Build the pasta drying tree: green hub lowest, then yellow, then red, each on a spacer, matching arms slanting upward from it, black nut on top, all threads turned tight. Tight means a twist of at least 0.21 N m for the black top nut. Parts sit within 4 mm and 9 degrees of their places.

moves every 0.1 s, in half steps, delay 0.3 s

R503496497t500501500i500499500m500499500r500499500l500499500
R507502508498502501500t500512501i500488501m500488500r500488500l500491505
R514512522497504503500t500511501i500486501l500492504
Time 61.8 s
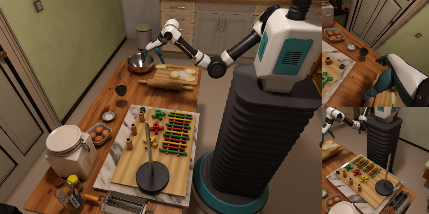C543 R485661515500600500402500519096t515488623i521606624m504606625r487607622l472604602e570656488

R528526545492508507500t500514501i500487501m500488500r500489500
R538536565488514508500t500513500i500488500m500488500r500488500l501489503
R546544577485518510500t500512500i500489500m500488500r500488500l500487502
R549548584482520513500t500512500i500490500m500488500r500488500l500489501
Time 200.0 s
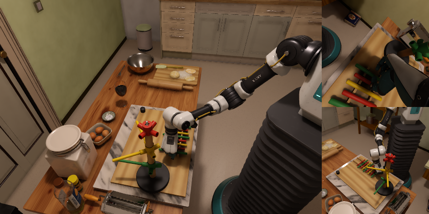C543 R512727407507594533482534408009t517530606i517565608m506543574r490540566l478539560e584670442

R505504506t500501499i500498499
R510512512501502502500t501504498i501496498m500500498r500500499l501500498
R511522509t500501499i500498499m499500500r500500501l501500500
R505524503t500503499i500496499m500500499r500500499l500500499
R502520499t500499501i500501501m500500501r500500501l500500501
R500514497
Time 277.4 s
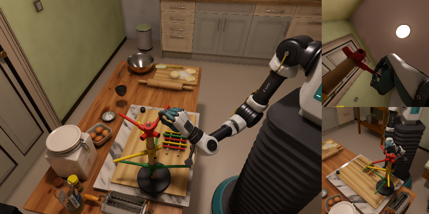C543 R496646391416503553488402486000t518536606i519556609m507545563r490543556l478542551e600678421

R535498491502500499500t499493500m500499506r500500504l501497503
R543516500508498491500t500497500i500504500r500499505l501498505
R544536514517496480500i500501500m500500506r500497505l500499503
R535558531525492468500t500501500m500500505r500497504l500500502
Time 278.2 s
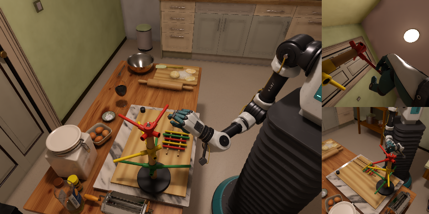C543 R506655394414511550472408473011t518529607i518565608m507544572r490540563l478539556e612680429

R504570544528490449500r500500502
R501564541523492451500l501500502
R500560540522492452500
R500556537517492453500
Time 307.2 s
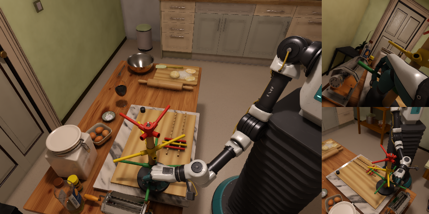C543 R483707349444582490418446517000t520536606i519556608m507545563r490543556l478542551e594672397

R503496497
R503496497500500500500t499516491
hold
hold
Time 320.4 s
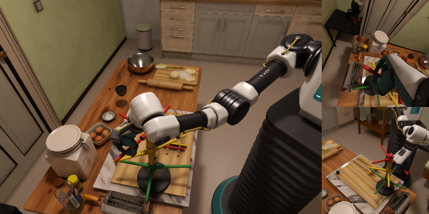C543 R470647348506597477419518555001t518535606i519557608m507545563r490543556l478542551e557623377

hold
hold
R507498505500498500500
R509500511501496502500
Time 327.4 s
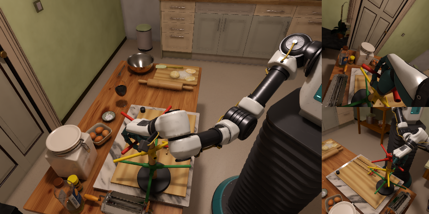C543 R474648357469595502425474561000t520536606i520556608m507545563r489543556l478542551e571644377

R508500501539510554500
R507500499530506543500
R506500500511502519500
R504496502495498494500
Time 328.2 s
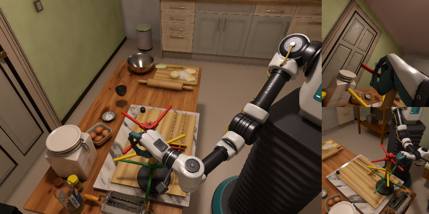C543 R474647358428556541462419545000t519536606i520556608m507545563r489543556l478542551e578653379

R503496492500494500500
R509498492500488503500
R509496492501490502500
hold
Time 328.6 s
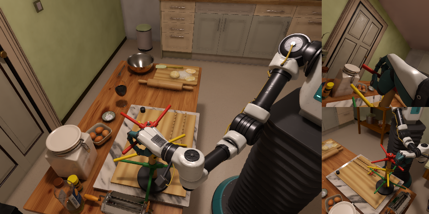C543 R474647357433566534453427550000t519536606i520556608m507545563r489543556l478542551e578652378

hold
hold
R503496497498498501500t500508496i501491495
R503494497497496503500t501500500i500499500
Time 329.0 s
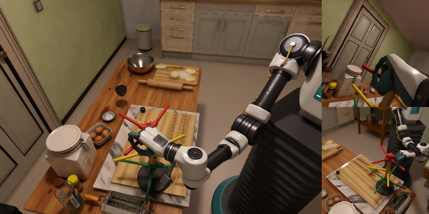C543 R475647357431565531451426547000t518536606i520556608m507545563r489543556l478542551e580655379

Rt500498500i500502500
R505492496t500496501i500504500
R512484490t499493500i499509499m500499503r500499502l500499501
R519472486t499493500m500499506r501496503l501497503
R520458493500496497500t500498500r500499505l500499504
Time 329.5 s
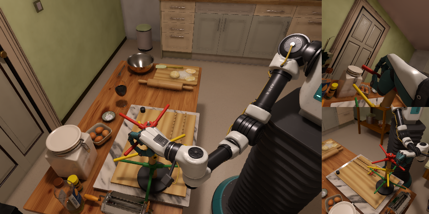C543 R475647356430565529451426547002t518534606i519557609m507545563r489543556l478542551e581655379

R513448512499490493500i499501500m499500506r500499504l501498504
R497450548501484492500t500501500m499500505r500501505l501499505
R480456581502478493500m500499505r500499505l501499504
R475462599508472493500
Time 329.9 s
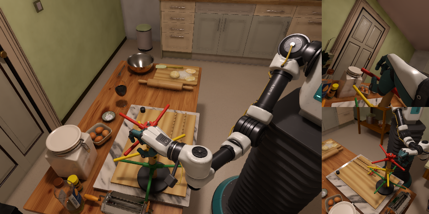C543 R477643354430566528450427546012t518527606i518566608m507544568r490540559l478540553e582655377

R479464603512470495500r500500502l500500502
R490470604521466497500r500500501
R500474603528464499500
R507480597531466502500
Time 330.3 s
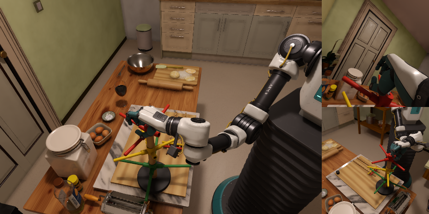C543 R474634368430569519439429537011t518528606i518566608m506543574r490540565l479539559e580660386

R508482586528470502500
R507486563520480501500
R504488541513488499500
R503492519506494500500
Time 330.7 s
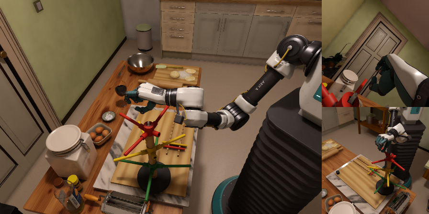C543 R472629389427567513433426508011t518529606i518565608m507543574r490540566l479539560e576667411

hold
hold
hold
hold
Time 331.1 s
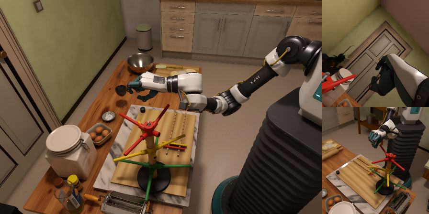C543 R473627399426566512433426492011t518529606i518565608m507543574r490540566l479539560e575666429

hold
R500498500
hold
hold
hold
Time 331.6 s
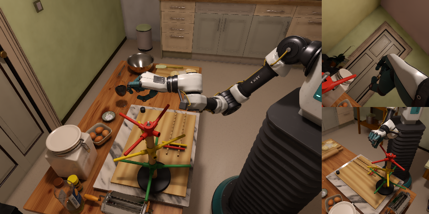C543 R473627399425566512434426493011t518529606i518565608m507543574r490540566l479539560e575666429

B499499501
B495495505
B490490510
B486485515
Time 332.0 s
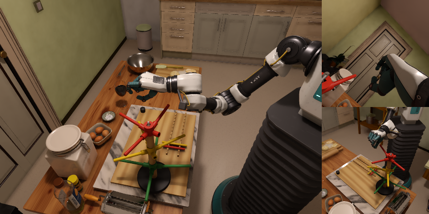C543 R472628399425566512434426493011t518529606i518565608m507543574r490540566l479539560e574666429

B482480520
B478476524
B475472527
B473470529
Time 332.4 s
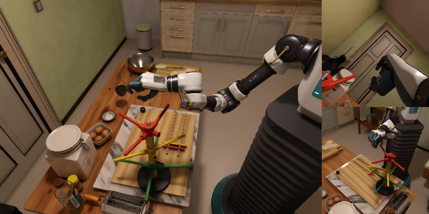C543 R473628399425565509434426490011t518529606i518565608m507543574r490540566l479539560e574666434

B471469531
B472469531
B472468532
B473469531
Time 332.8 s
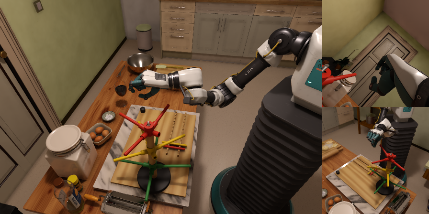C543 R474628401425566503435426485011t518529606i518565608m507543574r490540566l479539560e572666443

B475472528
B477475525
B481480520
B485484516
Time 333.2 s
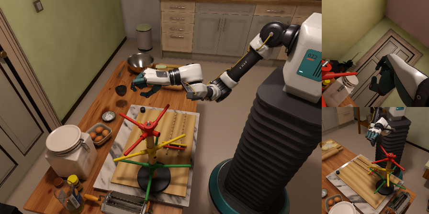C543 R475628403425565496437426479011t518529606i518565608m507543574r490540566l479539560e569666453

B489488512
B494494507
hold
hold
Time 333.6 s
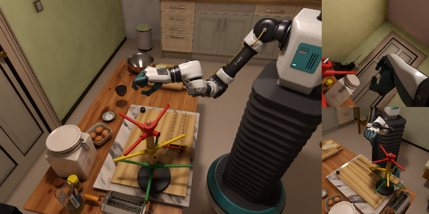C543 R476627404425565491438426475011t518529606i518565608m507543574r490540566l479539560e567666460

hold
hold
hold
hold
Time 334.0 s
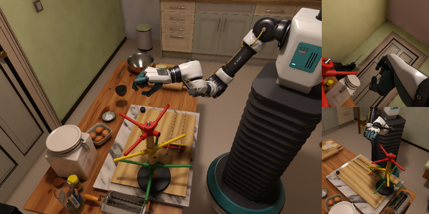C543 R477627403425565491438426474011t518529606i518565608m507543574r490540566l479539560e566666461

R504496502
hold
hold
hold
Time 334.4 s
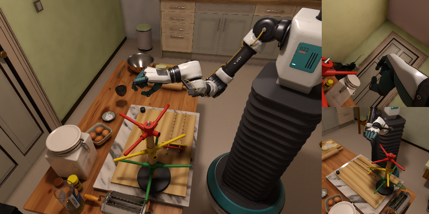C543 R476628404425566491438426474011t518529606i518565608m507543574r490540566l479539560e566666461

R508514503504492499500i500499500
R515536508507484496500t500501500
R520564517513472494500
R525580523516464491500
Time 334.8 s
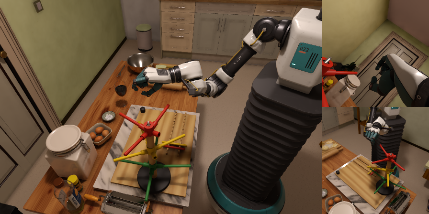C543 R476628404425566490438426474011t518529606i518565608m507543574r490540566l479539560e566666461

R532592528521456487500
R538594525522454486500
R542596524521454484500
R545596522520456483500
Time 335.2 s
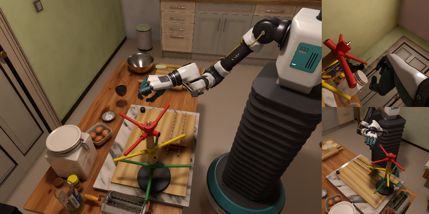C543 R481643407431571482442432454009t518529606i518565608m507543574r490540566l479539560e566666481

R547596520518460481500
R548596519517462483500
R548596516514466483500
R547594515514468483500
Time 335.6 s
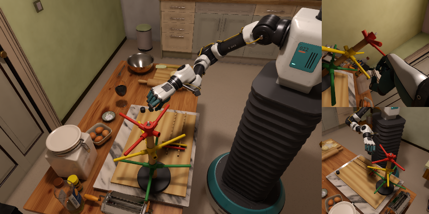C543 R490663412447581474455447428009t518529606i518565608m507543574r490540566l479539560e563650510

R545594512511472482500
R541588507508476485500
R538588504505480485500
R535590504505480485500
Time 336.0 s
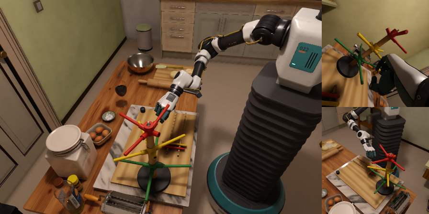C543 R500684416464589472468460414009t518529606i518565608m507543574r490540566l479539560e565644519

R534594502504482483500
R534594500501484483500
R533592498497486484500
R527584498495488485500
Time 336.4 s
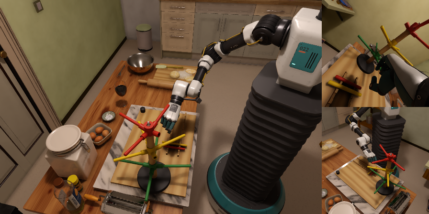C543 R508704417478593471477466409009t518529606i518565608m507543574r490540566l479539560e570651516

R521562500495492488500
R517538501498496491500
R511518501499498496500
R507506499
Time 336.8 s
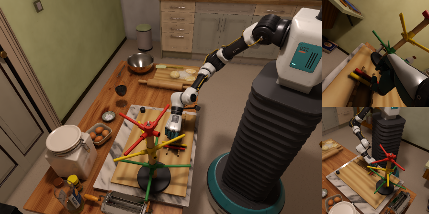C543 R514723417491594467481466408009t518529606i518565608m507543574r490540566l479539560e575659510

hold
hold
hold
hold
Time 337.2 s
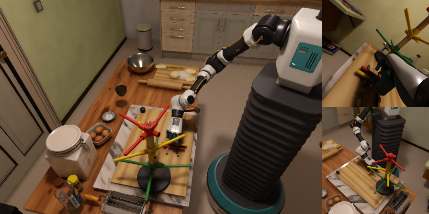C543 R516727417494594466482466408009t518529606i518565608m507543574r490540566l479539560e575661508

hold
hold
hold
R502496496
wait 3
R500506506499500498500t500501499i500498499
R499514511499502498500t500504498i500496498m500500498r500500498l500500498
R499522508499502498500t500501499i500498499m500501500r500501500l501500500
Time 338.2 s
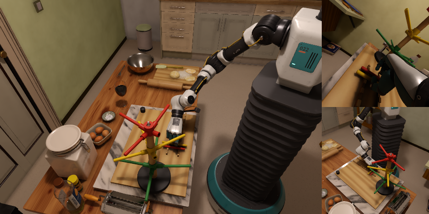C543 R516726417494594466482466408009t518529606i518565608m507543574r490540566l479539560e576661508

R501524502t500504499i500496499m500500498r500500498l500501498
R502522499t500499501i500501501m500500501r500500501l500500501
R502514499l500500501
R502506499
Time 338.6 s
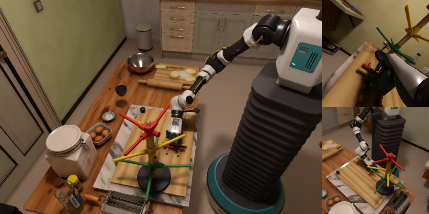C543 R516729419494594466481465408006t518532605i518562607m507543573r490540565l479539559e575661508

R502500499t500499501
hold
hold
Rt500505500i500496501
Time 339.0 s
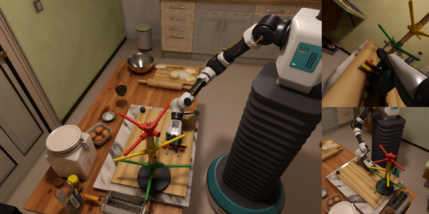C543 R516733419494594465481465408007t518531606i518562607m507543574r490540566l479539560e576663505

hold
Ri500495501
Rt500498500i501495500
Ri500499499
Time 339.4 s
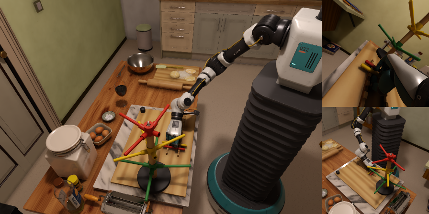C543 R516733419494594465481465408006t518532607i518562607m507543574r490540566l479539560e576663505

Rt500501498i500498498l500500499
Rt501505497i501496497m500500497r500500497l501500497
Rt500506497i501494497
R502492499m500500497r500500497l501501497
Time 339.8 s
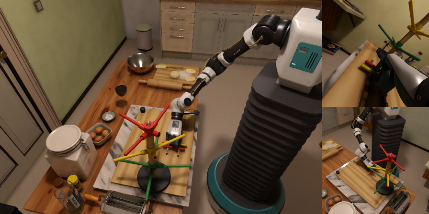C543 R516733419494594465481465408002t518533607i519557608m507543574r490540566l479539560e576663505

R502486499t500506498i501494497m500500497r500500497l501500497
R502480499m500500497l500500498
R502480499i501493497m500500497r500500497l500500498
R503484497m500500497r500500497l500500498
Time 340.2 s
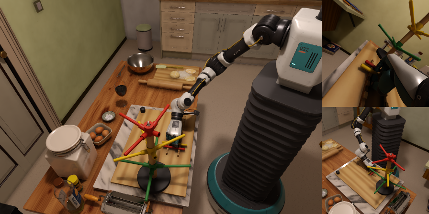C543 R516733419494594465481465408000t518534605i519556607m507543571r490540563l479539557e576663505

R502490496
Rm500500497r500501498l500501498
hold
hold
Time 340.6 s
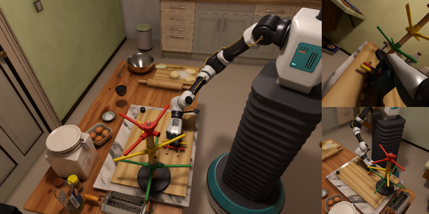C543 R516730419494594465481465408000t517535606i519556607m507543567r490540559l479539554e576661507

R502478499i501494497m500501498r499501499l500501499
R505458496
R514436488498500501500m500501499l500501499
R521422479497500503500t501505498r500501499
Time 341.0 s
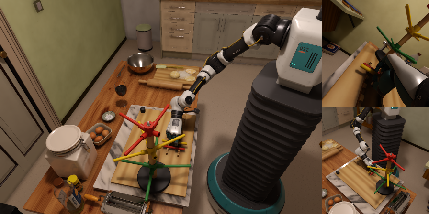C543 R516729419494594465481465408000t517535606i519556608m507543564r490541557l479540552e575661507

R528406471495500504500i501495497
R529396464493500504500r500501499
R531394460491502505500
R530394458488502505500
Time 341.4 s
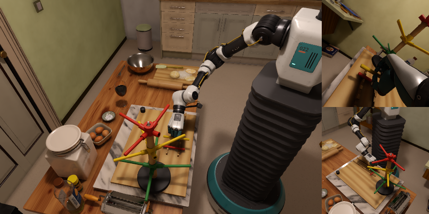C543 R518716416493593464481463409001t518535606i519556608m507545563r490542556l478542551e574657513

R529394457488502505500
R525394452488504505500
R518398447487506503500
R514402440486510502500
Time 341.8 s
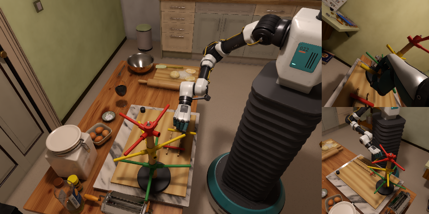C543 R524694408489590458482457412001t518535606i519556608m507545563r490543556l478542551e572651518

R508408432484512503500
R498416425484516503500
R487434418483520502500
R479452412483524499500
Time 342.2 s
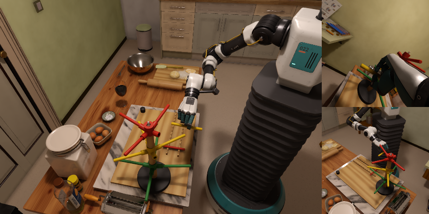C543 R527673397485586451478448417001t518535606i519556608m507545563r490543556l478542551e571654514

R468474406485528497500
R460490399485532497500
R455508399486536496500
R450522403488540495500
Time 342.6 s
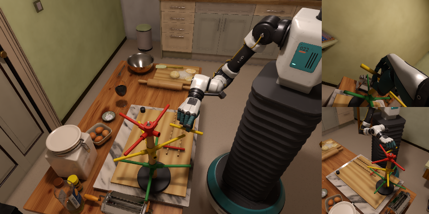C543 R523661380477579444467439428001t518535606i519556608m507545563r490543556l478542551e582673486

R451532413489540494500
R453536422492540494500
R461534436493536495500
R468530451495530497500
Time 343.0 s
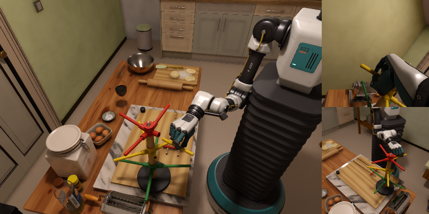C543 R513663359465575444448435445001t518535606i519556608m507545563r490543556l478542551e594677451

R474528464496528498500
R478522472496526498500
R482518479497526497500
R484516485497526497500
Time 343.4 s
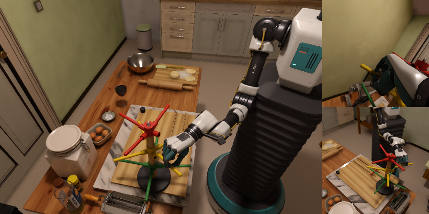C543 R504670347456575450434435462001t518535606i519556608m507545563r490543556l478542551e596672435

R488510492497524497500
R493506501497522497500
R498500504499514498500
R500498503
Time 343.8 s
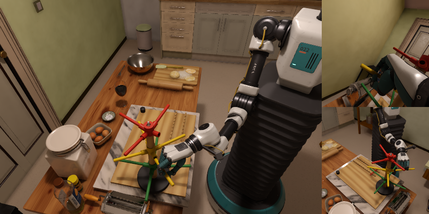C543 R500675343449575458426437476001t518535606i519556608m507545563r490543556l478542551e593668429

R501496502500502500500
hold
R503496500
hold
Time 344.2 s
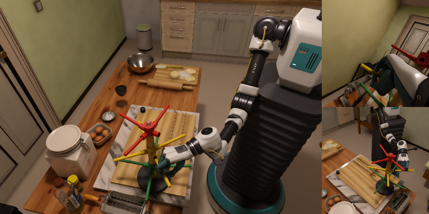C543 R498676343447575461424437483001t518535606i519556608m507545563r490543556l478542551e593667427

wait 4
R504496502
hold
R504496502
hold
hold
R501496507500498500500
R499498511
R498498513500498503500
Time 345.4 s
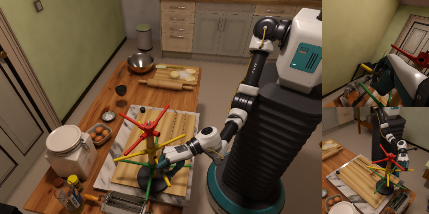C543 R499676344447575462424437483001t518535606i519556608m507545563r490543556l478542551e593667427

R498498513t500504499
R498500513
R498498510
R500498506
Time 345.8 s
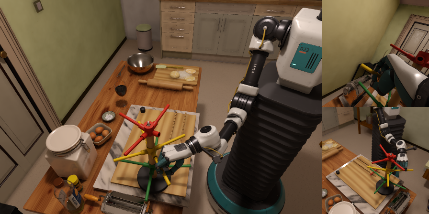C543 R498676345447575461424437482001t518535606i519556608m507545563r490543556l478542551e593668429

R503496503
hold
hold
hold
